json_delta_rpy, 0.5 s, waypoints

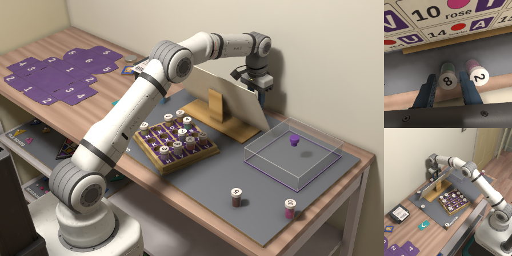R 763 -32 64, 0 0 -100, 16 99 0, 36. Base. Camera -397 -885 996, 57 58 -58, 68 -73 -5

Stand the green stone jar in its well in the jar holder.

{"arm": {"position": {"x": 0.2, "y": 0.0, "z": -0.1}, "rotation": {"roll": 0.3, "pitch": -0.2, "yaw": 0.5}, "grip": 0.22}, "base": {"forward": 0.2, "left": 0.0, "turn_left": 0.0}}
